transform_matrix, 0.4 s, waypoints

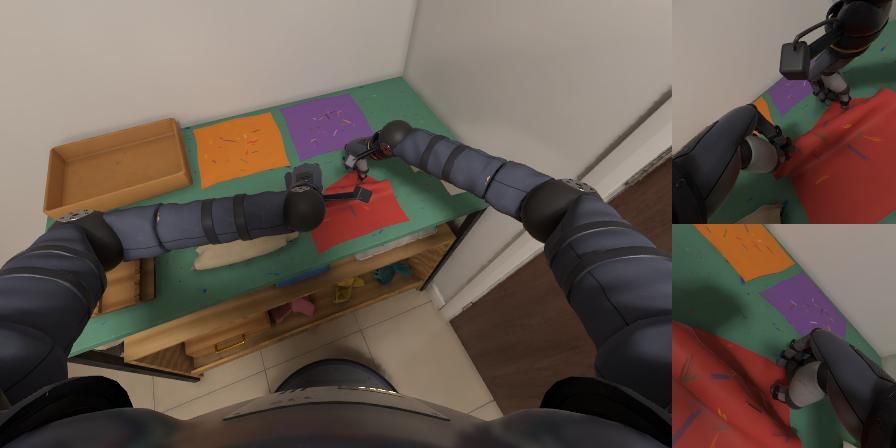R 665 -53 795, 1 1 -100, 84 54 1, 25, tips 14 25 124, 21 65 126, 4 66 125, -13 65 121, -27 68 110. L 539 45 861, 27 -5 -96, -95 -16 -26, 0, tips 12 -44 123, 22 -47 125, 4 -56 124, -12 -47 122, -28 -50 110. Base. Head 0 58. Camera 118 0 1404, 53 0 -85, 0 -100 0
right matrix: -0.542 0.840 0.012 0.665 0.841 0.542 0.006 -0.053 -0.001 0.014 -1.000 0.795; gripper: 0.025; thumb: 0.014 0.025 0.124; index: 0.021 0.065 0.126; middle: 0.004 0.066 0.125; ring: -0.013 0.065 0.121; little: -0.027 0.068 0.110
left matrix: 0.143 -0.952 0.271 0.539 -0.985 -0.163 -0.051 0.045 0.093 -0.260 -0.961 0.861; gripper: 0.000; thumb: 0.012 -0.044 0.123; index: 0.022 -0.047 0.125; middle: 0.004 -0.056 0.124; ring: -0.012 -0.047 0.122; little: -0.028 -0.050 0.110
base: 0.000 0.000 0.000
head: 0.002 1.014

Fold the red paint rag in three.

right matrix: -0.542 0.841 0.013 0.665 0.841 0.541 0.007 -0.053 -0.001 0.015 -1.000 0.793; gripper: 0.003; thumb: 0.015 0.032 0.124; index: 0.021 0.057 0.125; middle: 0.004 0.058 0.125; ring: -0.013 0.058 0.121; little: -0.027 0.060 0.110
left matrix: 0.144 -0.952 0.271 0.540 -0.985 -0.163 -0.051 0.045 0.093 -0.259 -0.961 0.861; thumb: 0.016 -0.053 0.120; index: 0.020 -0.041 0.122
head: 0.003 1.013
